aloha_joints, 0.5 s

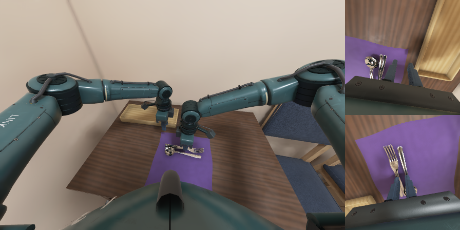R joints 98 23 -117 107 90 -65 4, 395 -65 865, 0 0 -100, -98 20 0, 15. L joints 91 12 -107 75 96 -74 -39, 507 32 879, -1 0 -100, 98 -19 -1, 29. Torso joints 396. Base. Camera 112 -1 1329, 73 -1 -69, -1 -100 0
[1.581, 0.217, -1.868, 1.313, 1.668, -1.296, -0.686, 0.26, 1.705, 0.396, -2.048, 1.871, 1.565, -1.127, 0.078, 0.14, 0.396, 0.000, 0.000, 0.000]

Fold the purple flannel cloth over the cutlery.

[1.538, 0.138, -1.875, 1.252, 1.647, -1.272, -0.658, 0.26, 1.714, 0.552, -2.084, 1.707, 1.640, -1.120, -0.260, 0.28, 0.395, 0.000, 0.000, 0.000]
